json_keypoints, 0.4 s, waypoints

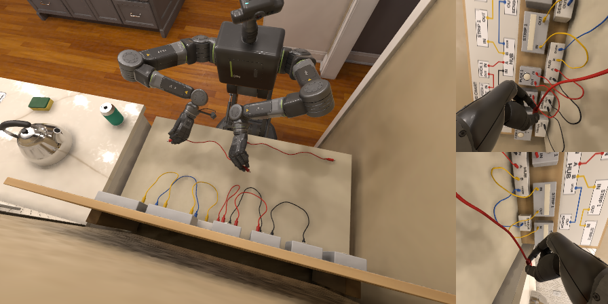R 468 -248 151, 30 -70 -65, 95 28 14, 1, tips 12 34 125, 16 58 126, 6 43 68, -10 41 61, -21 40 55. L 525 89 153, 51 58 -63, -86 38 -34, 2, tips 14 -33 125, 16 -57 126, 6 -44 69, -10 -41 60, -22 -40 55. Base. Camera 840 132 1013, -39 -13 -91, -24 97 -4
{"right": {"points": [431.3, -164.1, 228.6, 457.6, -250.8, 149.2, 477.9, -244.7, 152.2], "thumb": [12.4, 34.3, 124.9], "index": [15.8, 57.8, 125.8], "middle": [6.3, 43.5, 68.4], "ring": [-9.7, 41.1, 60.8], "little": [-21.2, 40.1, 55.0]}, "left": {"points": [463.5, 19.0, 228.7, 515.1, 93.1, 149.0, 534.2, 84.7, 156.6], "thumb": [14.1, -33.5, 124.8], "index": [16.3, -57.2, 126.0], "middle": [6.1, -44.3, 68.6], "ring": [-9.7, -41.2, 60.5], "little": [-21.7, -40.2, 54.8]}, "base": [0.0, 0.0, 0.000]}

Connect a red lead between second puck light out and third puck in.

{"right": {"points": [438.1, -162.1, 226.4, 464.4, -248.8, 147.1, 483.4, -243.1, 149.7], "thumb": [13.8, 40.4, 123.1], "index": [16.6, 52.5, 124.3], "middle": [6.2, 43.3, 68.1], "ring": [-9.8, 41.2, 60.7], "little": [-20.6, 39.5, 55.7]}, "left": {"points": [470.4, 21.2, 225.9, 522.3, 94.8, 146.0, 539.6, 87.3, 152.7], "thumb": [14.7, -39.4, 123.3], "index": [16.9, -51.8, 124.6], "middle": [6.0, -43.7, 68.9], "ring": [-9.7, -41.3, 60.4], "little": [-21.5, -40.2, 54.6]}, "base": [57.3, 16.8, -0.001]}
